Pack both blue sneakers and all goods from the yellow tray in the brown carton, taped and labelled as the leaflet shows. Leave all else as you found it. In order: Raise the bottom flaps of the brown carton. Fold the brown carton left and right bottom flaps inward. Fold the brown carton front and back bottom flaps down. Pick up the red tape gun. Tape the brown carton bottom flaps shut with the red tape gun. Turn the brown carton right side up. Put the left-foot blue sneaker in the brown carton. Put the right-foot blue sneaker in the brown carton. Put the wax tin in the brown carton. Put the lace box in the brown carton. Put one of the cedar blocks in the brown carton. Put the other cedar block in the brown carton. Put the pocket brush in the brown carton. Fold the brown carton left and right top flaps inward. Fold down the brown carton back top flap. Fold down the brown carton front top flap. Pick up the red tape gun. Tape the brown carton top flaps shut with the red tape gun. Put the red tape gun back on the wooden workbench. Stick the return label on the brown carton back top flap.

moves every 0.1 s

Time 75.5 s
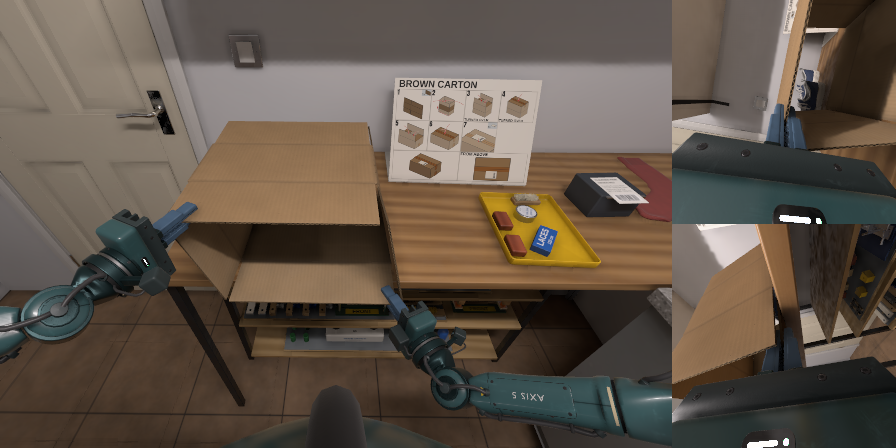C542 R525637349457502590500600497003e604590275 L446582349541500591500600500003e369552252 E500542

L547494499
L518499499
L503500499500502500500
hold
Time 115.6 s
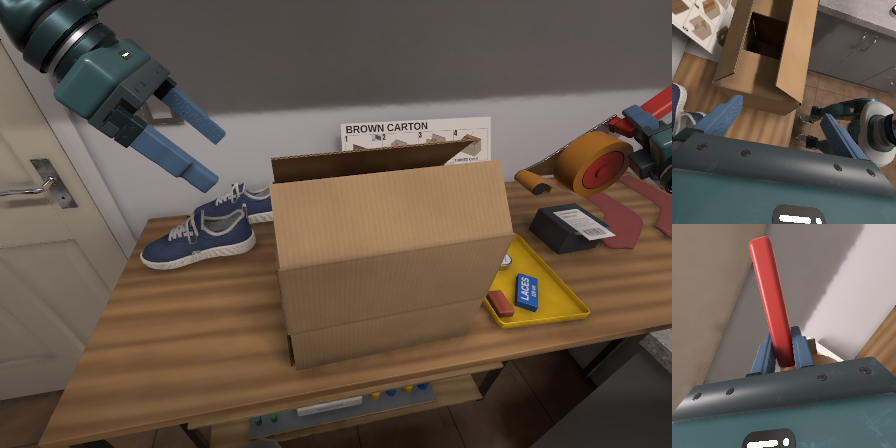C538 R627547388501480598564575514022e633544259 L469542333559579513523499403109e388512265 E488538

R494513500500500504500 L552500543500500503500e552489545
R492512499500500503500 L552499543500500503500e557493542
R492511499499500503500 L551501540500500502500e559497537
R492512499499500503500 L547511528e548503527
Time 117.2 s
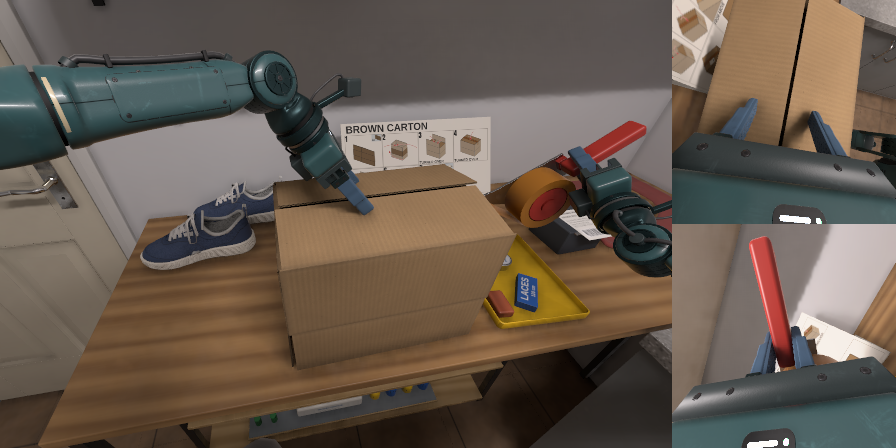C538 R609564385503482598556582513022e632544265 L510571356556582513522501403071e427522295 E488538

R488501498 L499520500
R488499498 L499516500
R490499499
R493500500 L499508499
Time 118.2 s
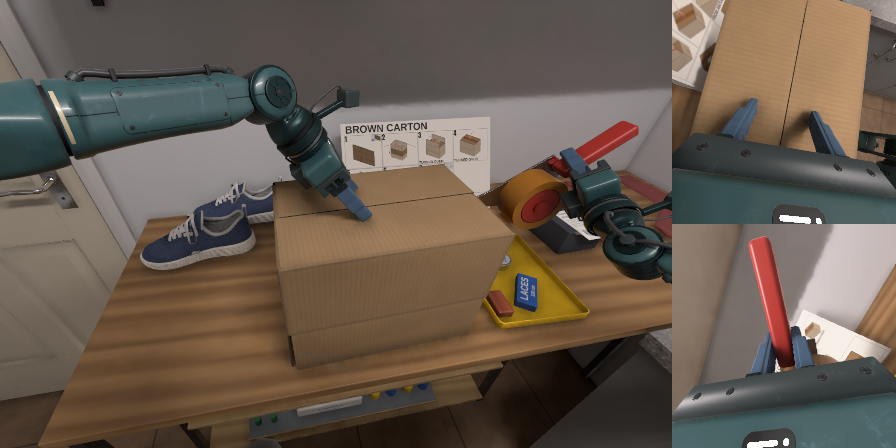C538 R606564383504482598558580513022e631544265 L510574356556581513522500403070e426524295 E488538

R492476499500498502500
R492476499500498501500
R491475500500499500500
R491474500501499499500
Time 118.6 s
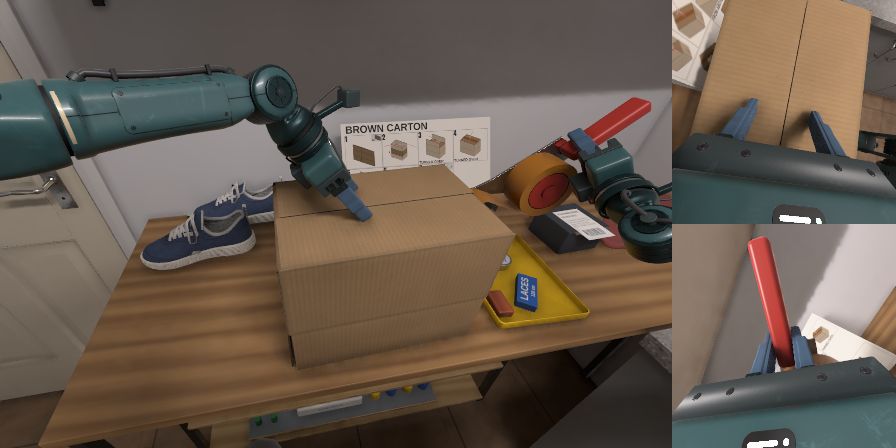C538 R605554383503481598562577513022e632544262 L510574356556582513522500403070e426524295 E488538

R492472500501498497500
R492469499502498494500
R485466498503499489500
R479466496504500484500
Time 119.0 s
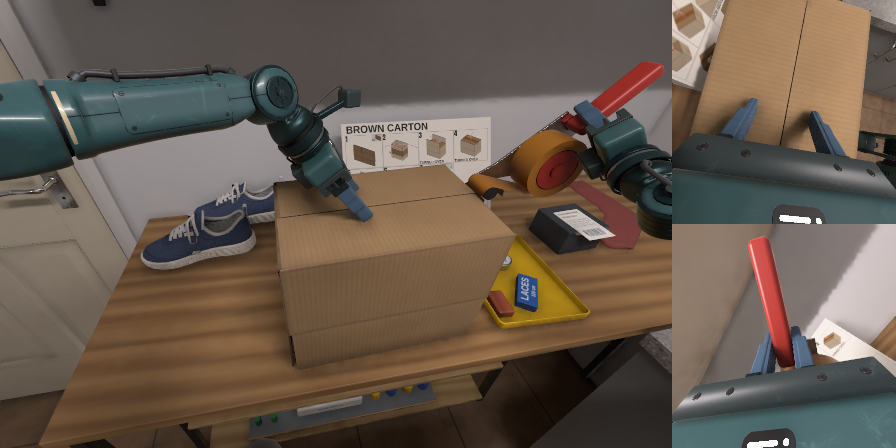C538 R601541382499478597571569516022e633543260 L511574356557581513522500403070e427524295 E488538

R468471495504500483500
R462478493504500482500
R462488493504500482500
R467493494504500482500
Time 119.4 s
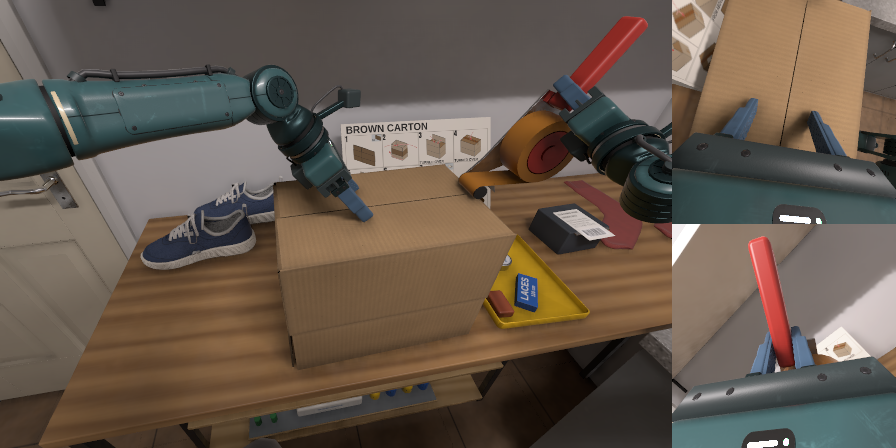C538 R586532379493473596586547519022e632542263 L511574356557581513522500403071e427524295 E488538

R466491494504499482500
R461493494503499481500
R456495494503499482500
R458496494503500481500
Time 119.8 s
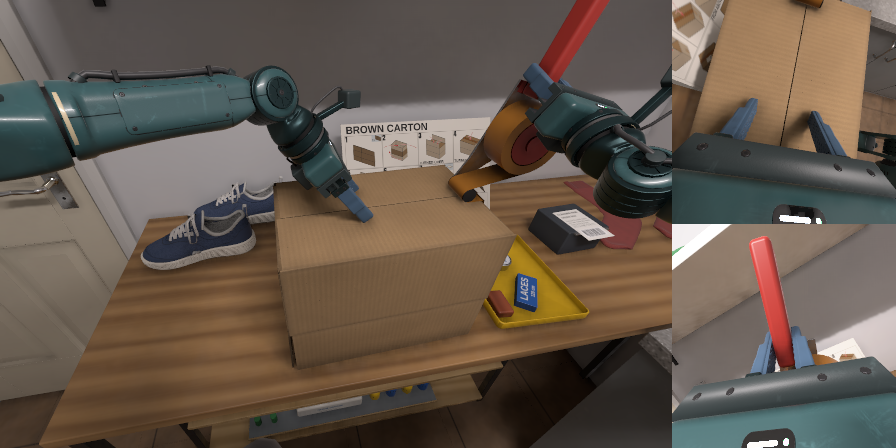C538 R571526375486469594595523522022e631542268 L511574356557581513522500403071e427524296 E488538

R458498493503500481500
R457500493503499481500 L500507500
R456503494503499482500e491495523 L496499498500500501500e496493497
R456505494503499483500 L491487495500500500500e489488494
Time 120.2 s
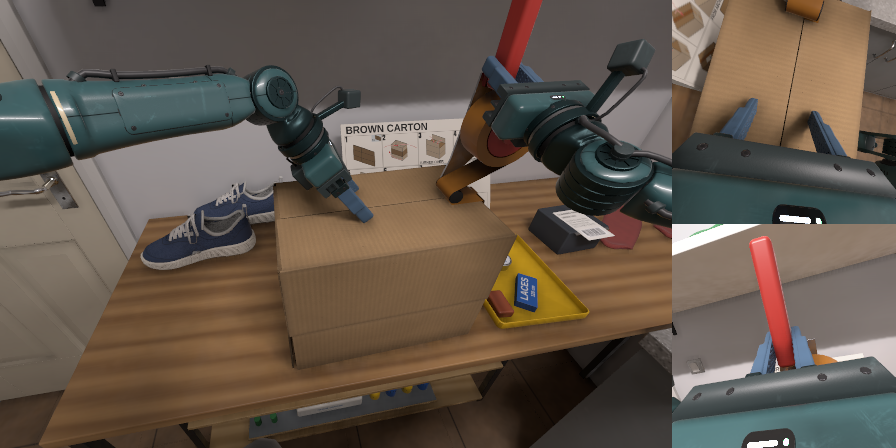C538 R553522371478468592598497522022e628541277 L510574355556582513522500403071e426523295 E488538

R456507493502500483500 L483465492501500498500e479483489
R456509492501500483500 L477446488501500496500e472477483
R457512492501499484500 L471433484501501495500e469473478
R457513493501499485500 L469427482501501495500e470473475
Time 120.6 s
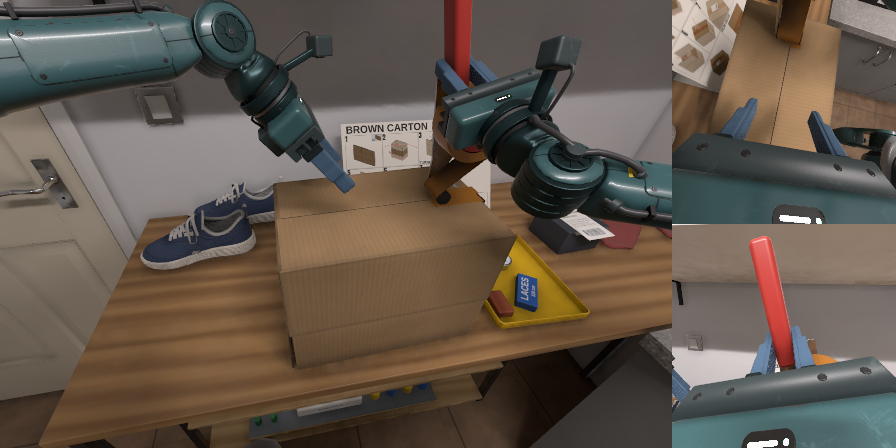C538 R535522367471469590594471521022e622539288 L501553350560578514523500403071e416514288 E488538

R458515494501499486500 L467424481501501495500e473476474
R458516493501499487500 L467425481501500494500e478478476
R459518493501500487500 L470430483501500495500e484481478
R461518493501500488500 L474440485500501496500e490484482
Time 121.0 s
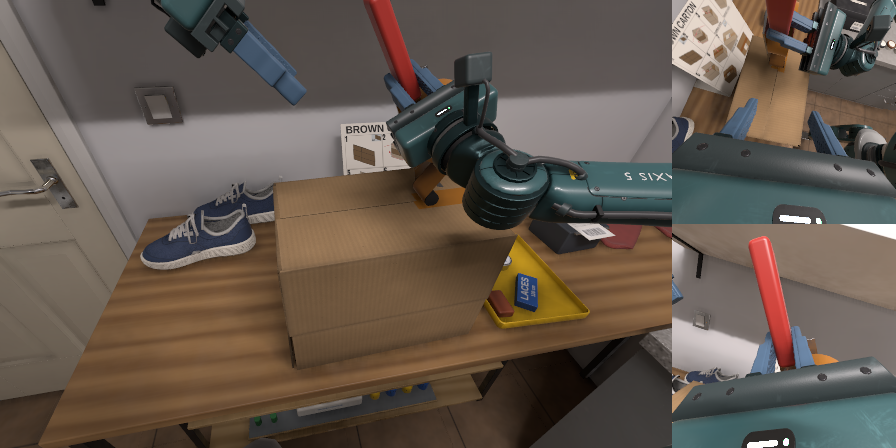C538 R518525363464472589584448518022e612535300 L488522342566573516523501403071e406504278 E488538

R462518494500499489500 L481456490500501497500
R463518494500499491500 L488471494500501498500
R465517495500500492500 L496486498500500499500e500502501
R466516495500500494500 L501496501e501505505
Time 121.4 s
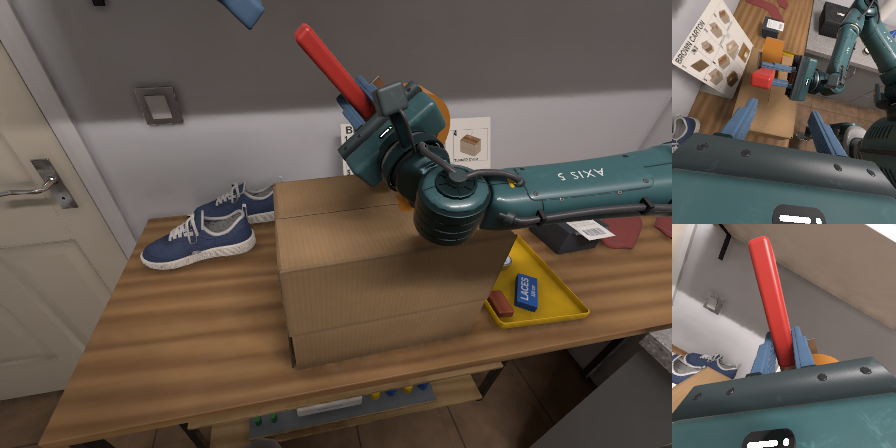C538 R502530359458476588571432515022e600533310 L482508339568571516522500403071e405501275 E488538

R466515494499500496500 L506501503
R466513494499500497500 L509501502499500501500
R465512494499500498500 L512501503499500502500
R463511493499499499500 L514501504500500503500
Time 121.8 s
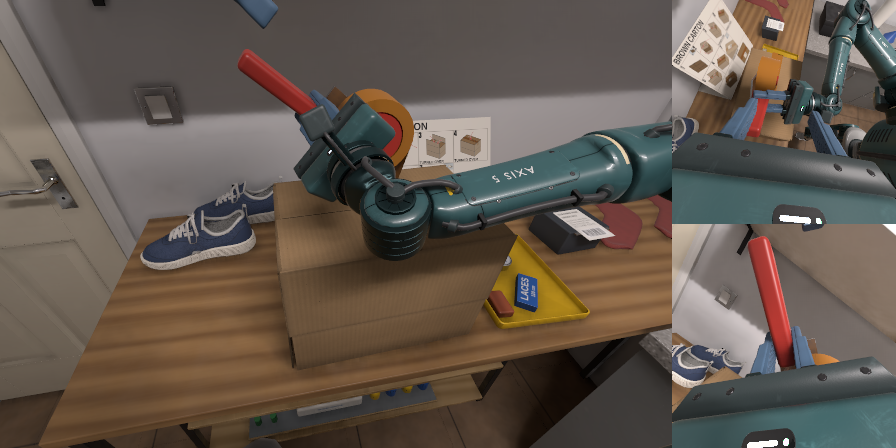C538 R488533356456479587564424513022e586531317 L485508339567572515523500403071e408502277 E488538

R463510493499499499500e460500514 L514501504500500503500
R463510494499500500500e459500512 L514500503499500503500
R463509494499500501500 L515500503499500503500
R463508493499500501500 L516502504499500504500
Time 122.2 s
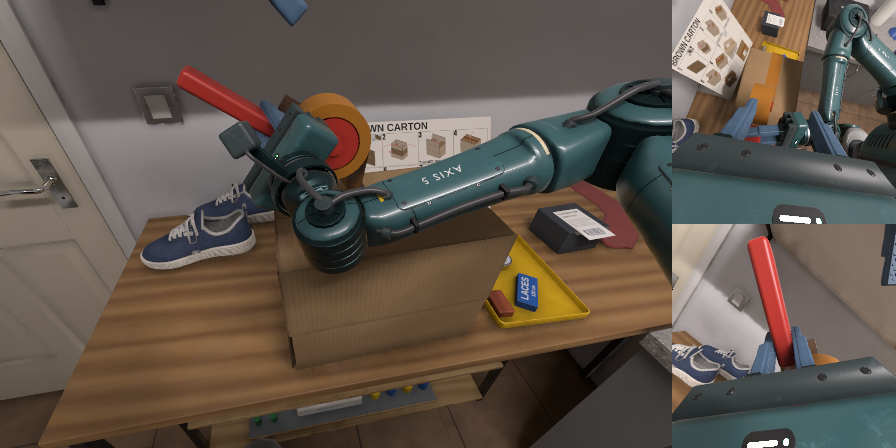C538 R472536352455480587558420512022e569529322 L491508341564575515522500403071e415499279 E488538

R464507493498499501500 L516506506499500505500
R464507493498499501500 L516511507499500507500
R464507493499500501500 L518518509498500510500e529495507
R465507494 L519525510497500512500e534497508
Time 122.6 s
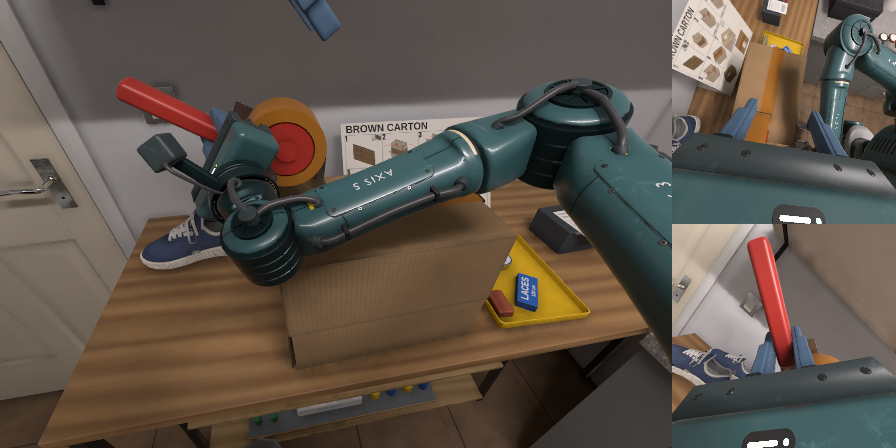C538 R457537348454482587555417512022e553530323 L498512344555582513522500402071e425498283 E488538

R468507495499500502500 L519532511497500513500e536502510
R471508495499499501500 L517536512497500513500
R475508495499499501500 L512537512497500513500
R479509496499500500500 L508538510498500512500
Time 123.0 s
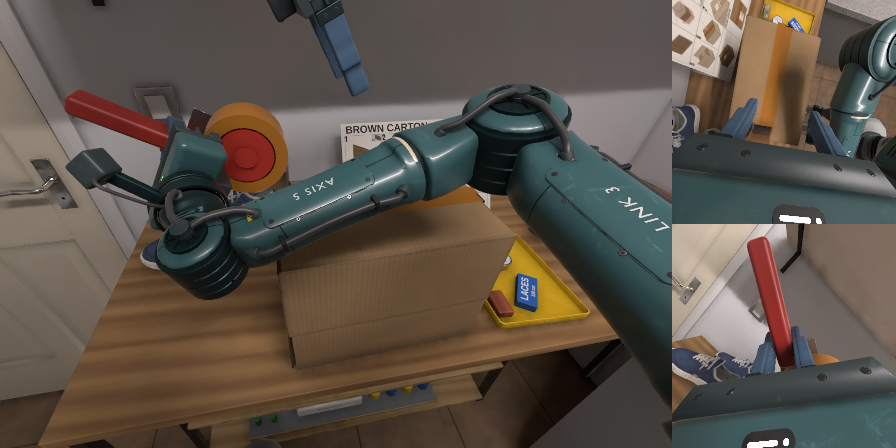C538 R445539346453483587551415511022e541531322 L505527348539592508522500402071e440501287 E488538

R480510497499500500500 L505540508498499510500
R480511497500500499500 L502544507498499509500e511512507
R478514496500499497500 L500549507498500509500e509514507
R476517496500499495500 L500552506498500509500e508517508
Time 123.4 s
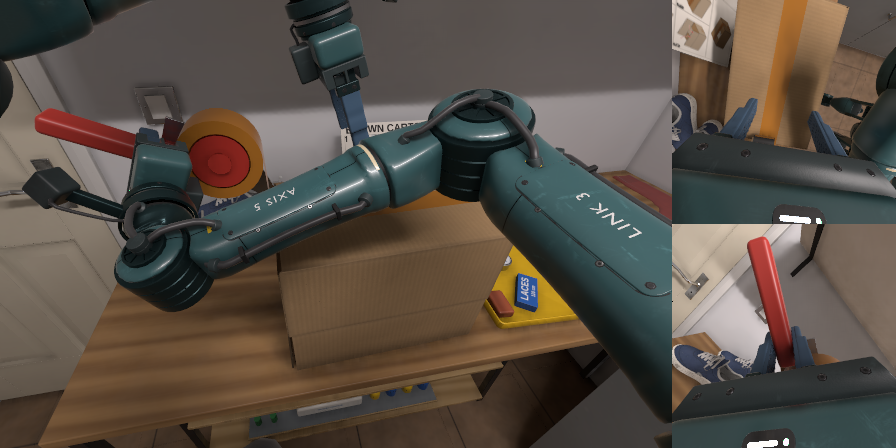C538 R436542344452485586544411509022e532531320 L506546351525597505522500403071e446506291 E488538

R477519496500500494500 L500553505499500508500e507519510
R481519497501500494500 L499550505499500507500e506519508
R488517499501500494500 L499543504499500505500e505517507
R494513499502500494500 L500534502499500504500
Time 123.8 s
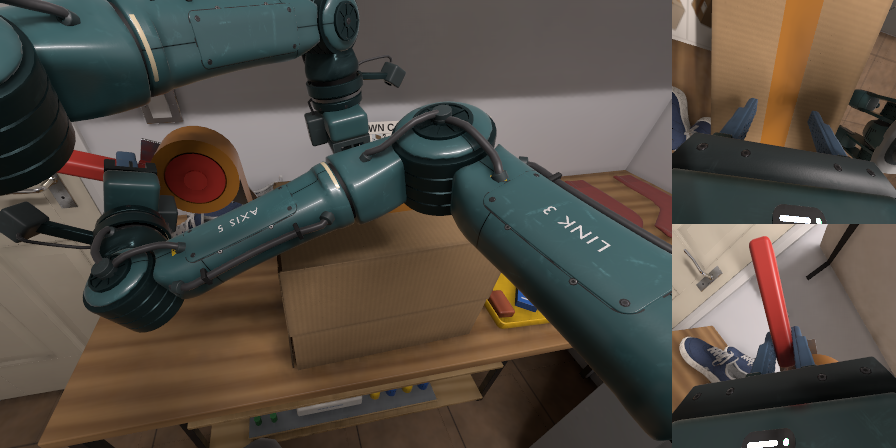C538 R428550342450489586535407508022e525534317 L506566353515599503522500402071e449514294 E488538

R497511499501500495500 L501525501
R499509500501500496500 L500518500
R502505501 L500512500
R505502501501500498500 L500509500
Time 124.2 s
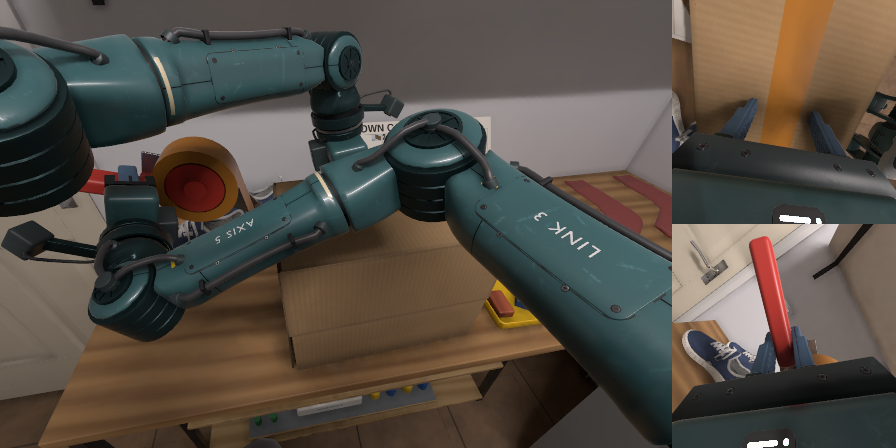C538 R428554342450490586531405507022e524535317 L506575353514599503522500402071e449518295 E488538

R507501501
R508502503
R507505504
R506507505
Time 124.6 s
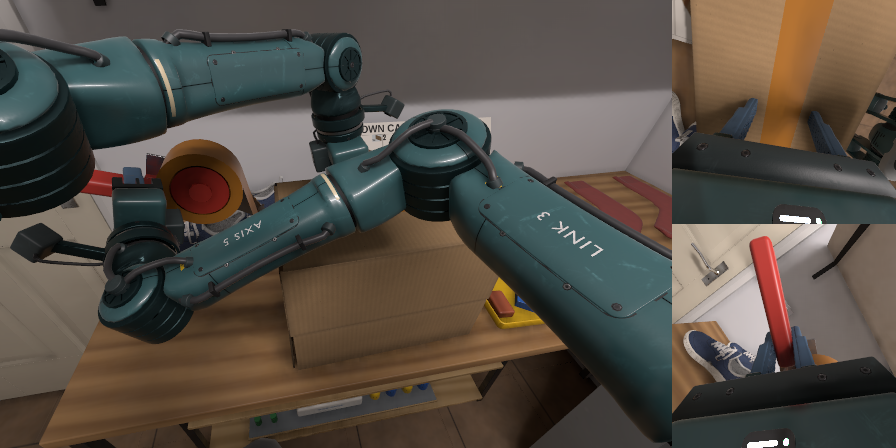C538 R429555342449490586532406508022e525535318 L507575354514599503522500402071e449518296 E488538

R505510504501501496500
R505512504
R505514504501501495500
R505516504
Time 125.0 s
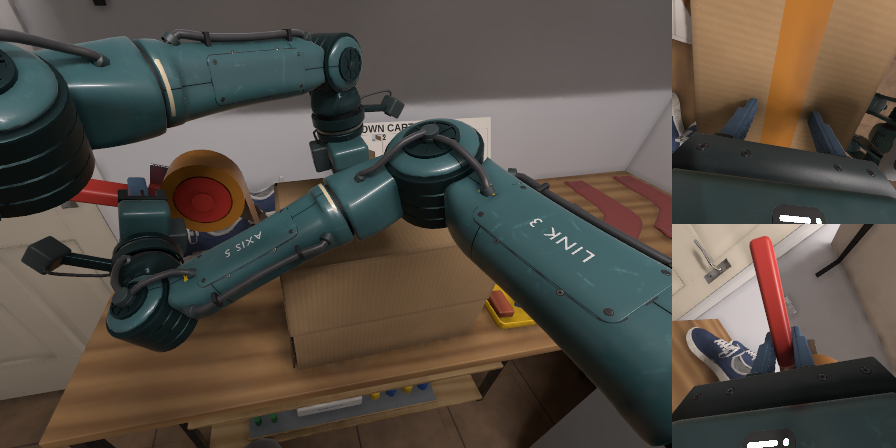C538 R429559342449490586531405507022e524538317 L507575354514599503522500403071e449518296 E488538

R504519504501501495500
R504520503501501495500
R504513503501501495500
hold
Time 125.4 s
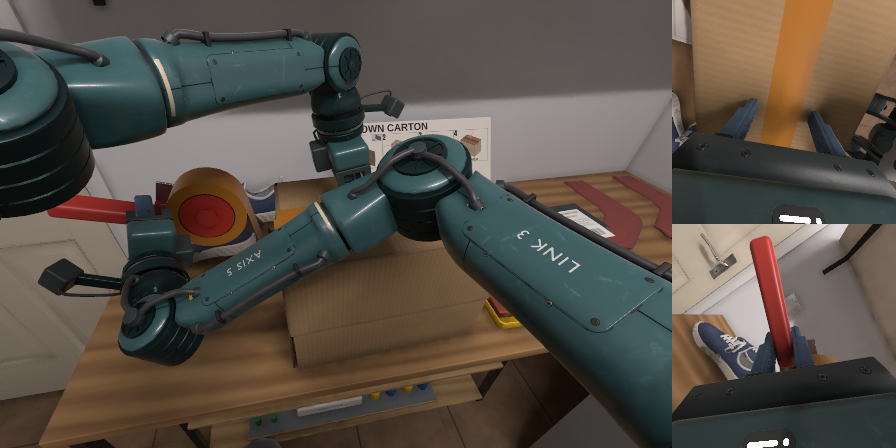C538 R428565341449490585530405507022e523541317 L507575353514599503522500403071e449518296 E488538

hold
hold
R496488502499501505500
R488475500497501514500 L498506500
R483472497496500518500 L498498499500500499500
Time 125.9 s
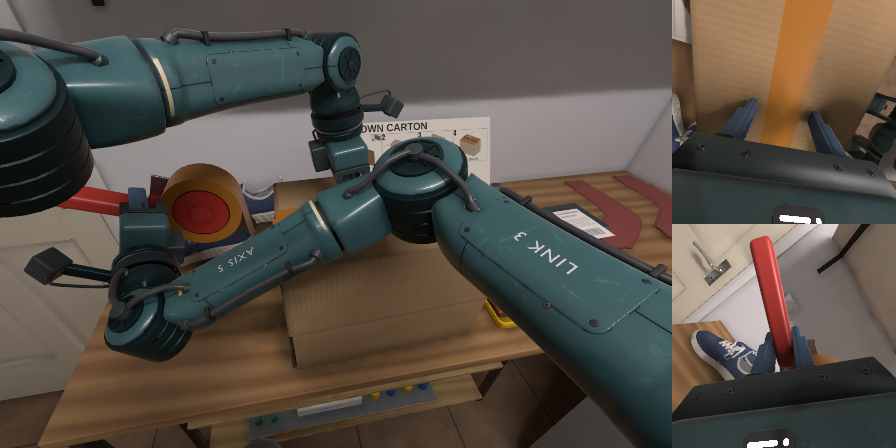C538 R426560341451488586539409509022e521541316 L506575353514599503522500403071e448518296 E488538

R484477497497500517500 L498486497501500496500
R487481498498500514500 L498464495502500491500e479480493
R489484497498500512500 L498446492503500488500e475474490
R492488498498500509500 L497434490503500486500e472474487
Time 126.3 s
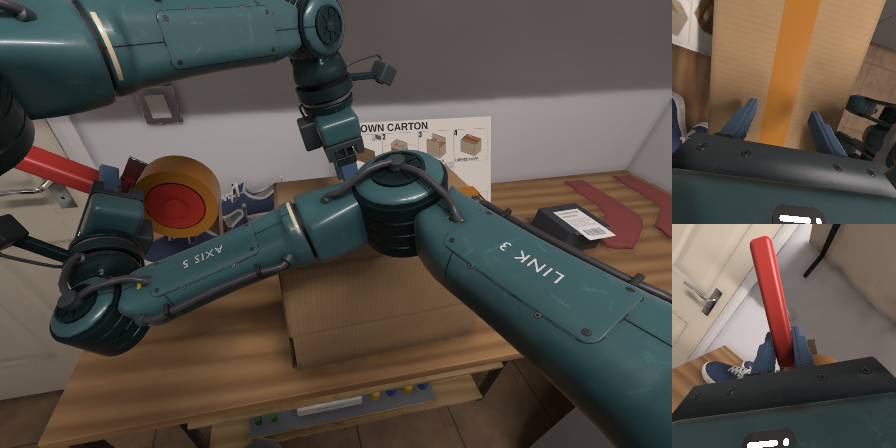C538 R420552340455481587559421514022e516543313 L506561351525597506523500403071e441511293 E488538

R494492498499500506500 L495428489503500484500e471477486
R496494499500500503500 L494425489504500483500e472479485
R497495499500500501500 L493426488504501483500e475482485
R497491499501500497500 L492432488503501484500e479485486
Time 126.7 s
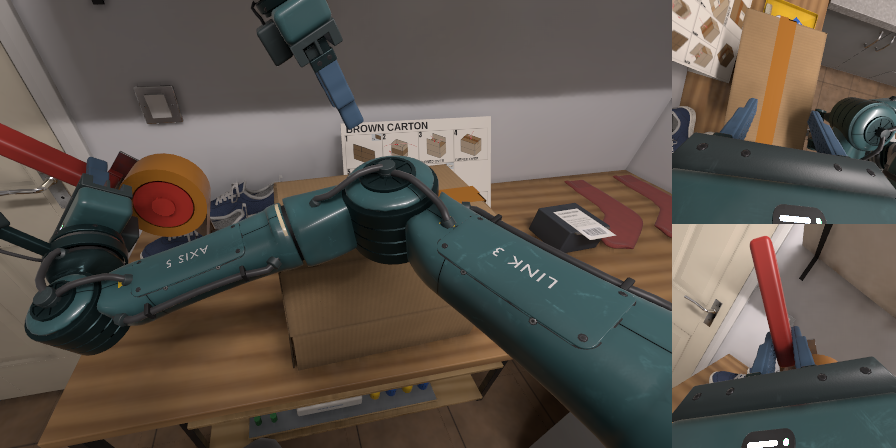C538 R418549340456480587565425515022e514544311 L503530347547588511522501403071e429502286 E488538

R496485499502500493500 L491441489503500486500e482488488
R496477498503500488500 L490457491502500488500e483493490
R497472498503500486500 L488472491502500491500
R503474500503500487500 L482486491501500494500
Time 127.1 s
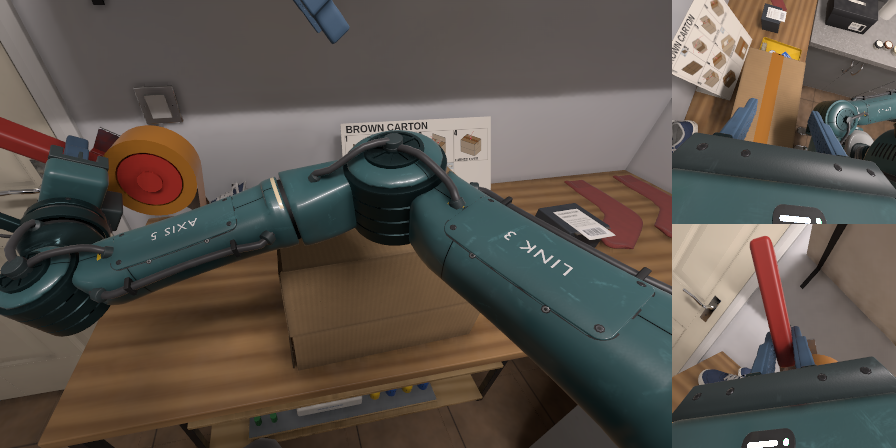C538 R417541339454483587553416512022e514536311 L499511343562577515523500403071e421498281 E488538

R509480502502499490500 L475495491500500496500
R516487504501499494500 L465500490500500497500
R524493506501500498500 L456500488501500498500e461508483
R532496507 L447500486501501498500e459509479
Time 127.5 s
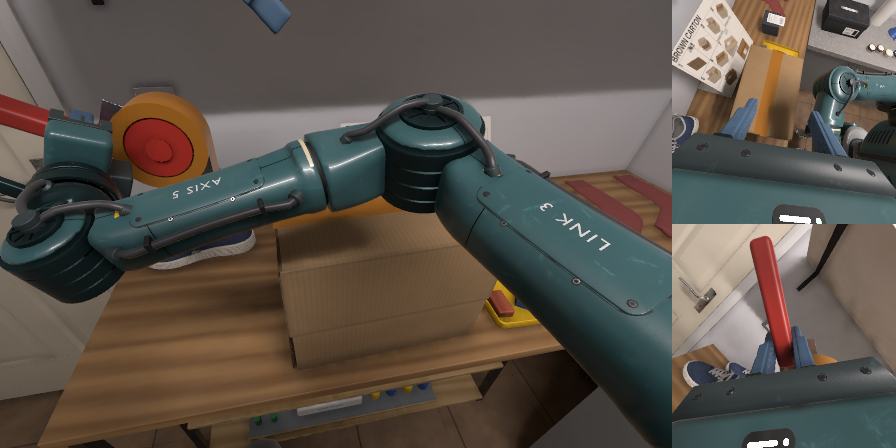C538 R423535341452486586546412511022e522531315 L484509338565574516523500403071e407501276 E488538

R537496507 L442500484e461511477
R543496509500500500500 L439501484500500499500e462514475
R547496511500500501500 L437500484500500498500e465515474
R550496511 L437500484e470514474
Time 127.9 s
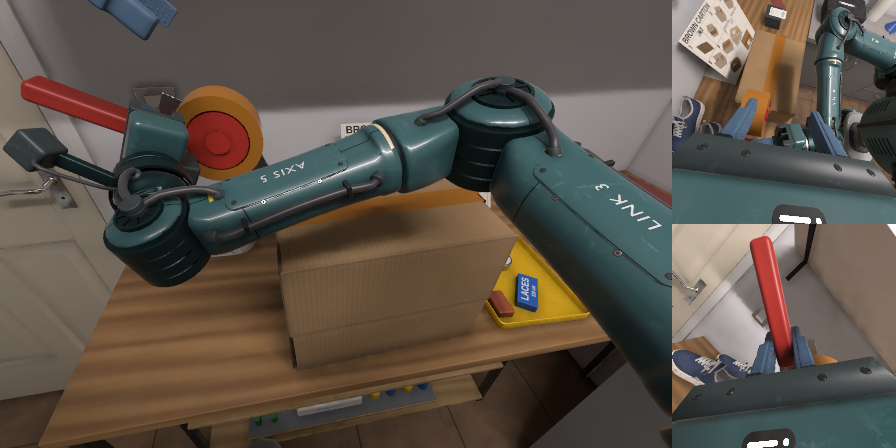C538 R441534345452485586547412511022e539529321 L459509331568572516523500403071e390507265 E488538

R552496511500501501500 L439500485500500499500e475513475
R554495512500501502500 L445500486e481511480
R554495512500500502500 L451500488e486509484
R553494512500500502500 L460501490e490506488
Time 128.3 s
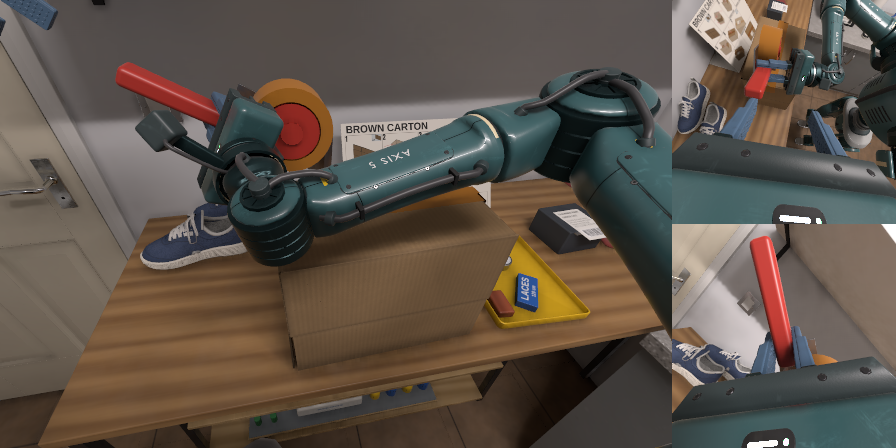C538 R463532350452485587549414512022e562528322 L435509325569571516523500403071e381512256 E488538

R553492512500500503500 L468500493500500500500e493504491
R556486512499500507500 L478500495
R559480512498501510500 L486503496500500500504
R555480511498501510500 L491521494
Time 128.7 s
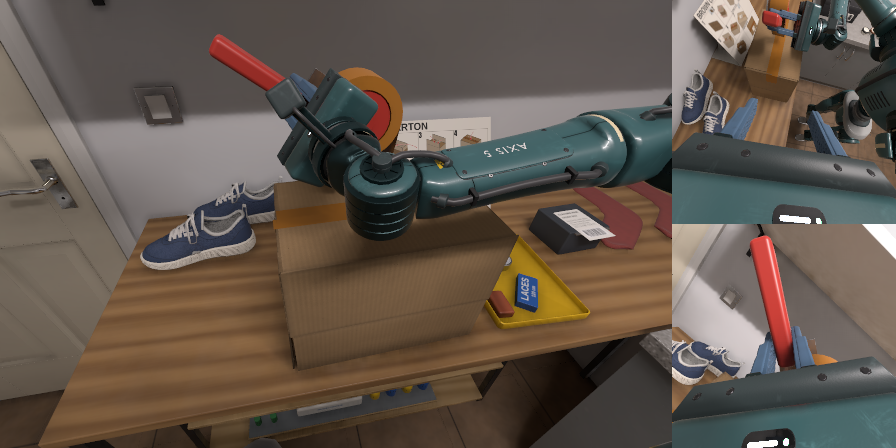C538 R487527356454482587558420514022e588529316 L424510323569571516523500403074e379514252 E488538

R549483510499500509500e547503473 L490539491500500500506
R545485510499500508500 L489549489
R545486510499500507500 L489549489500500500504
R546486510499501507500 L491549489e488520477
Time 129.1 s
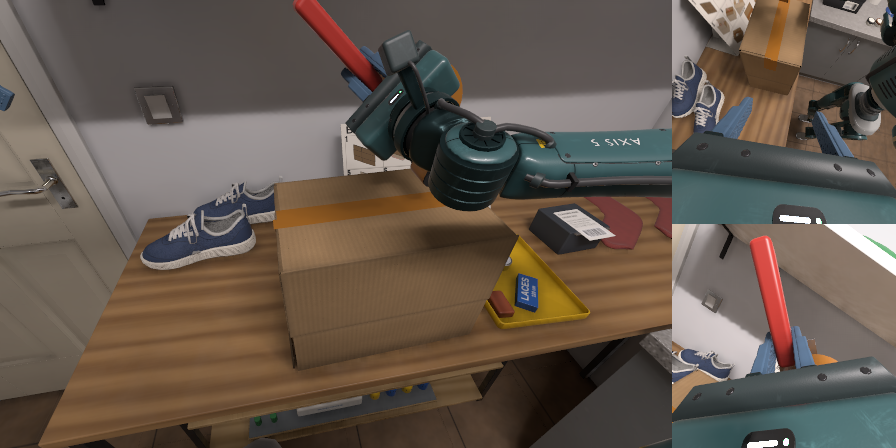C538 R508521360457478587568429516022e607531304 L420529318569570516523500403084e372525244 E488538

R547486510499501508500 L491549489500500501504
R546485509499500508500 L490549489
R546485509499500508500 L490546490
R546485510499501507500 L494529493
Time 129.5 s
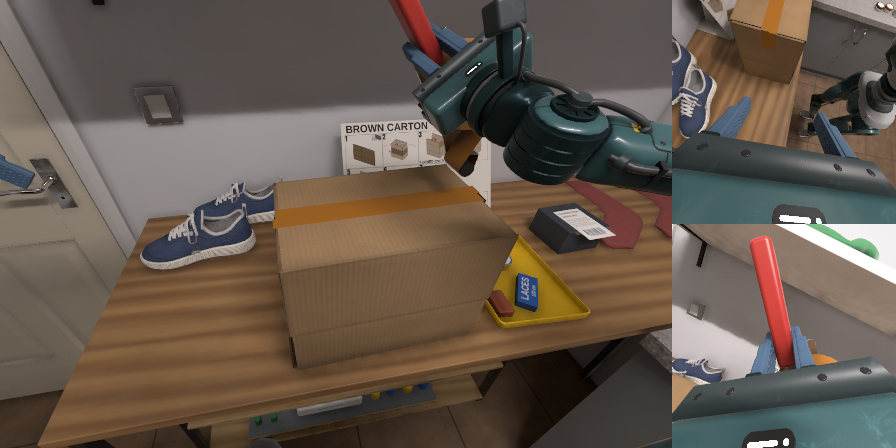C538 R528514365460475588577439518022e620535289 L416549314569571516522500403088e368533234 E488538

R546486510498501507500
R547486510498500508500
R544487508499500507500
R527491505500501504500
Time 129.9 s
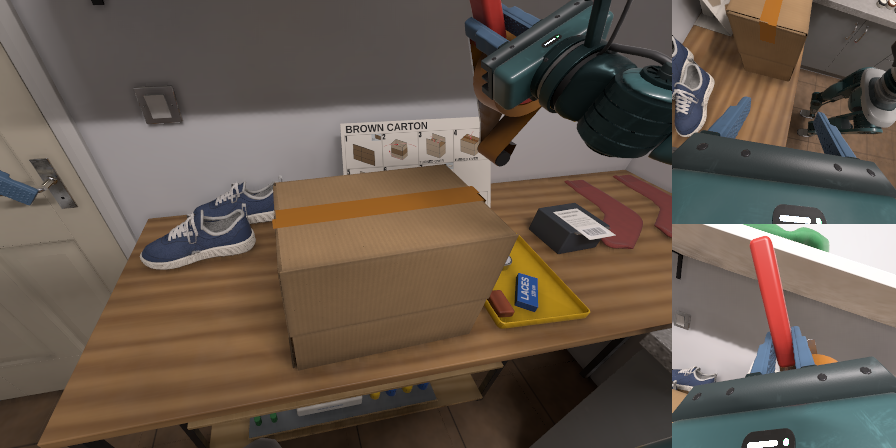C538 R547509369463474589583448520022e627538277 L416551313569571516522500403088e368534232 E488538

R509496502 L499500500
hold
hold
hold
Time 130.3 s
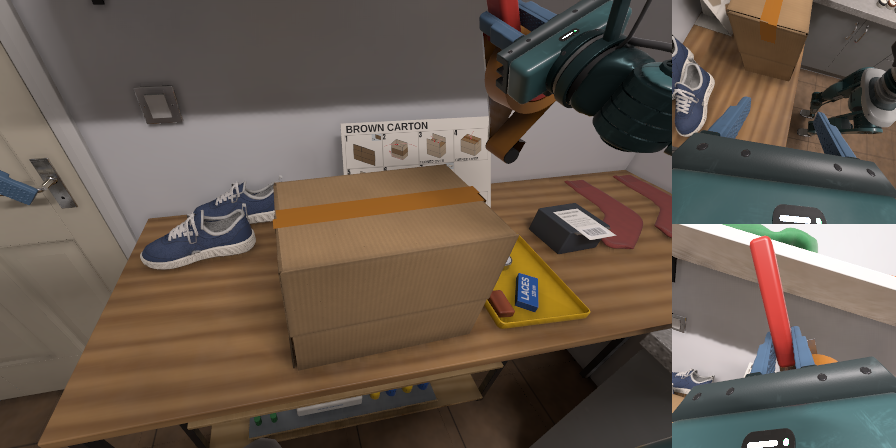C538 R550508370464473589584450519022e628539275 L415552313569571516522500403088e368534233 E488538

hold
hold
R499500500
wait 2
R500499499
hold
B500499500
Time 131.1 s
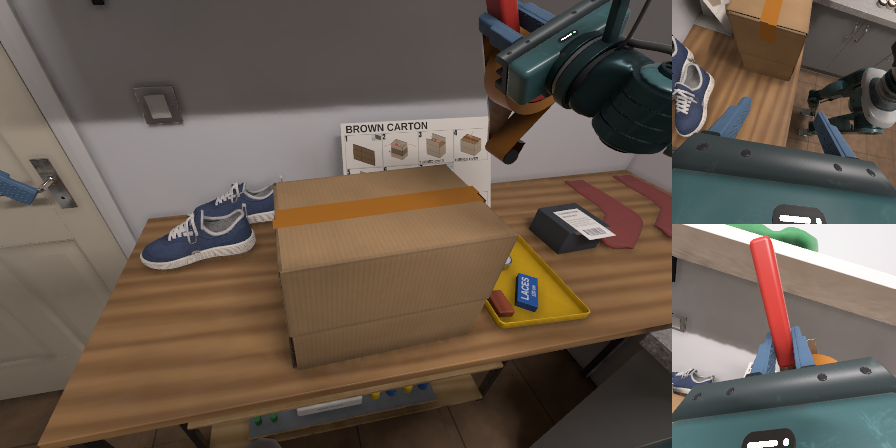C538 R549508370464473589584450519022e628539275 L416551313569571516522500403088e368534233 E488538

B501495500
R500499500500499500500 B503489499
B505483498
B506478498
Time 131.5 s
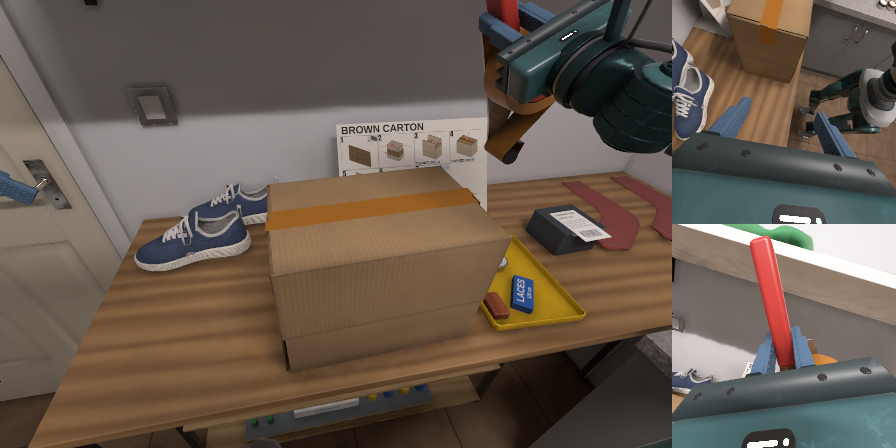C538 R549508370464473589585450520022e628539275 L416552313569571516522500403088e368534233 E488538

L501500500 B507473498
B508470498
B509467498
B510465497
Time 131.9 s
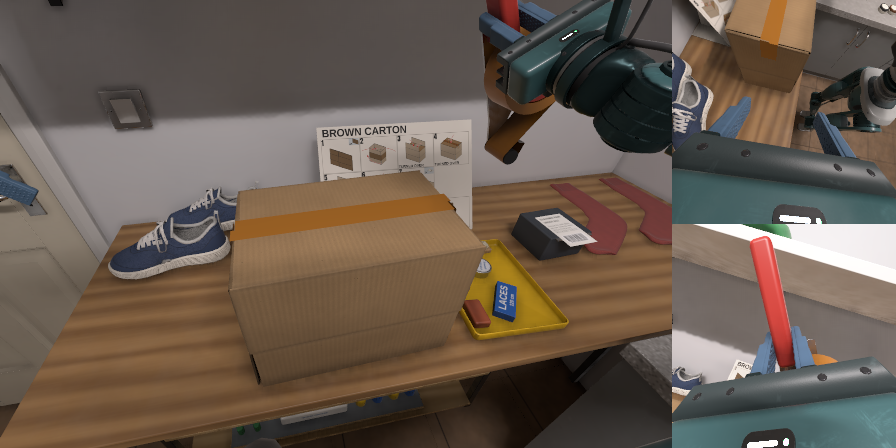C538 R549508370463473589585450520022e628539275 L416552313569571516522500403088e368534233 E488538

B510463497
B510464497
B510464497
B509466497
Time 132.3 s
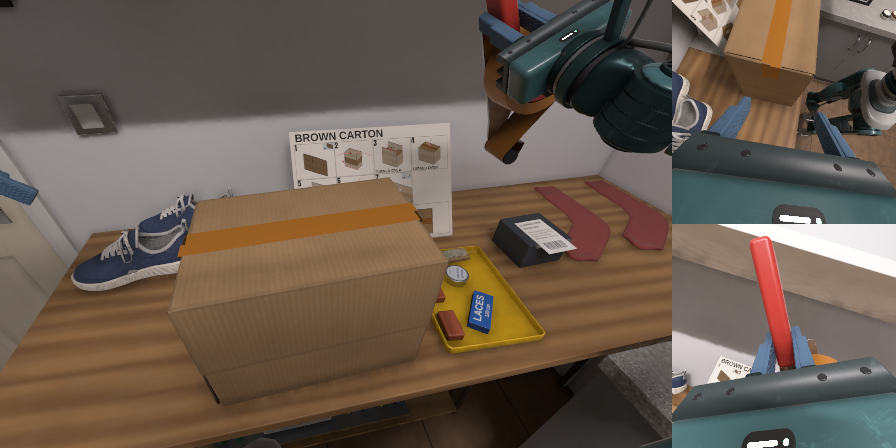C538 R549508370463473589585450520022e628539275 L416552313569571516522500403088e368534233 E488538

B509469498
B508473498
B506476498
B505481498
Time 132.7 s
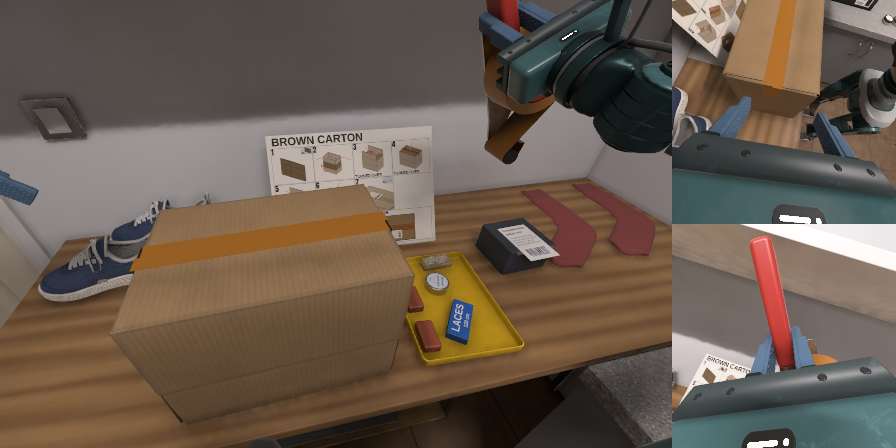C538 R549508370463473589584450520022e628539275 L416552313569571516522500403088e368534232 E488538

B504487499
B502493500
hold
hold
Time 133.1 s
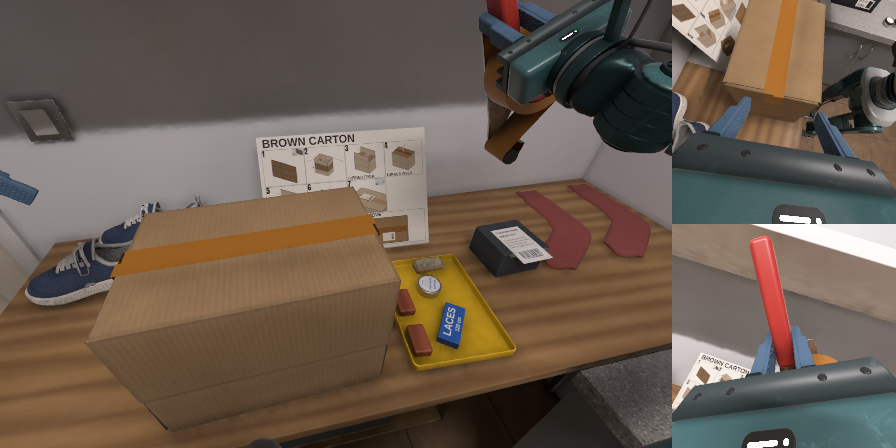C538 R549508370463473589585450520022e628539275 L416552313569571516522500403088e368534232 E488538

hold
hold
hold
hold
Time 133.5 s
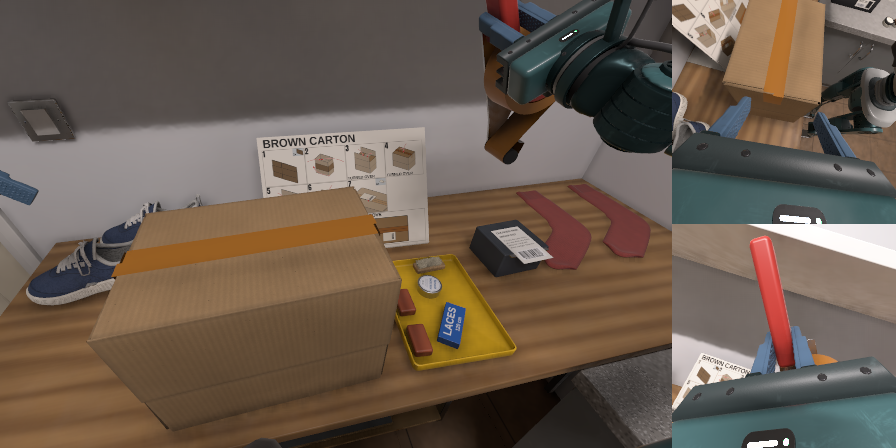C538 R549508370463473589585450520022e628539275 L416552313569571516522500403088e368534233 E488538

hold
R517515499496508506500
R534531499491515512500
R541539498488518515500
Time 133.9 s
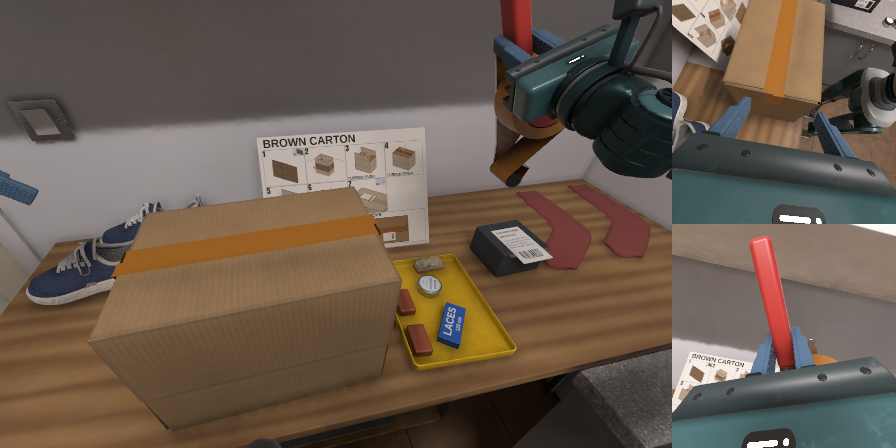C538 R559517370479478595592462511022e629540272 L416552313569571516522500403088e368534233 E488538

R540539497488518515500
R539540496488519515500
R539541496488519515500
R539541496488518515500
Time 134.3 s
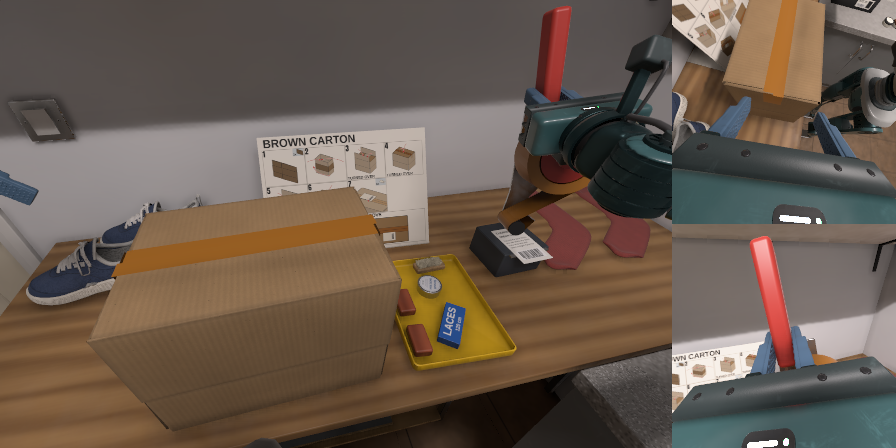C538 R576534368509495599598484490022e631542268 L416552313569571516522500403088e368534233 E488538

R539541495488518516500
R538541494488519516500
R538542493488519516500
R537541493488518515500
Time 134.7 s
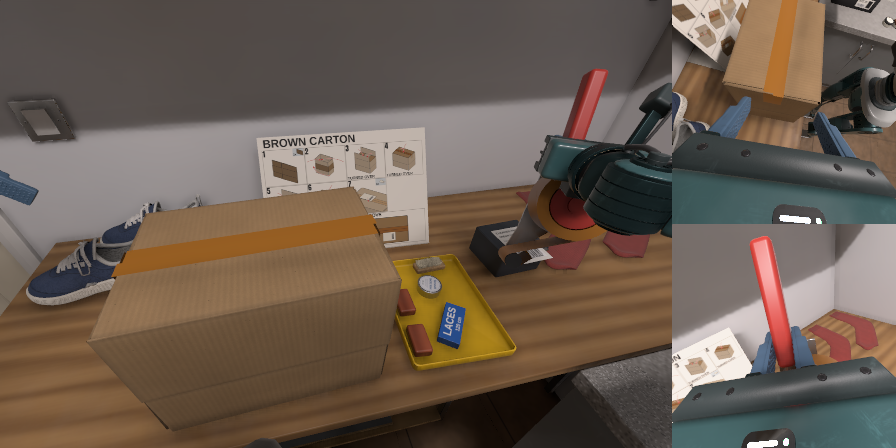C538 R592552366534517592594504465022e631542266 L416552313569571516522500403088e368534233 E488538

R537541493488518515500
R536541492488518516500
R536540492488518516500
R535540492487518516500
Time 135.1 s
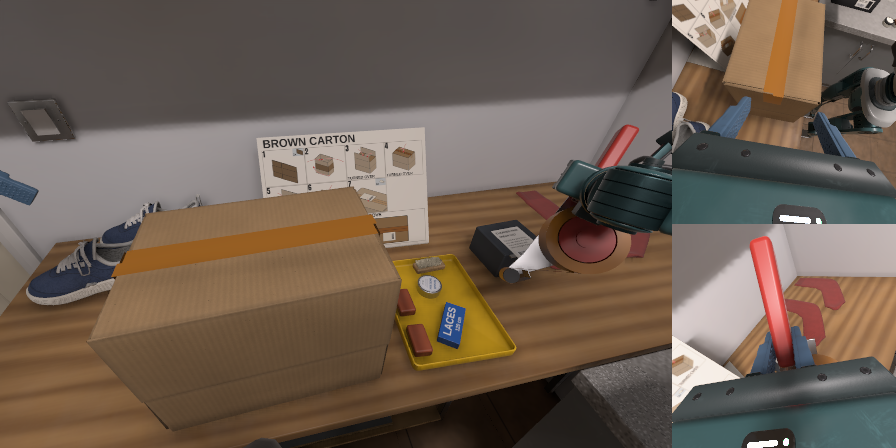C538 R608570363550542576578516440022e631543265 L416552313569571516522500403088e368534233 E488538

R534540491487518516500
R533540491488518516500
R533540491488518516500
R532540491488517516500
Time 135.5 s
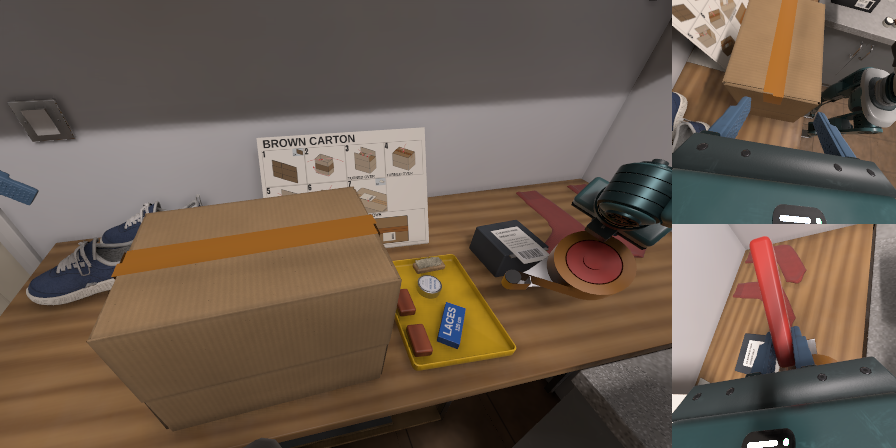C538 R623588360554566552555519419022e631543266 L416552313569571516522500403088e368534233 E488538

R532540490488517516500
R532539490488518516500
R531538490488518517500
R530538491487518517500
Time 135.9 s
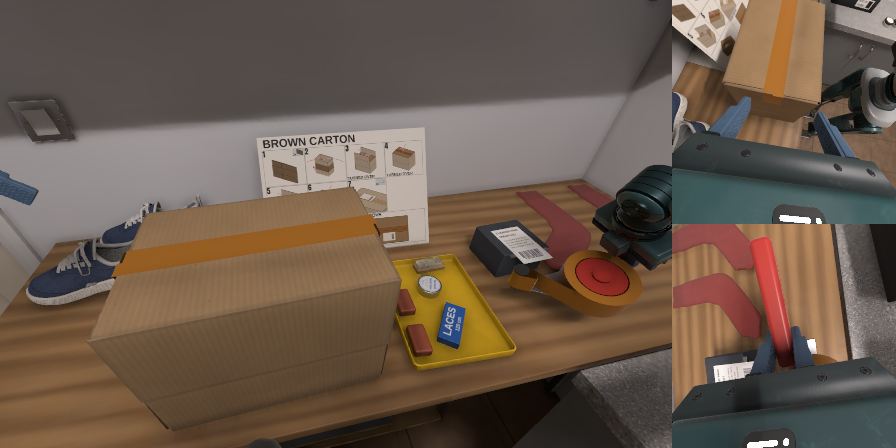C538 R637606356546585524527512405022e630543270 L416552313569571516522500403088e368534233 E488538

R529538491488517516500
R526539492490515514500e491502523 Le501500500
R521540493492512511500
R512535497496507507500
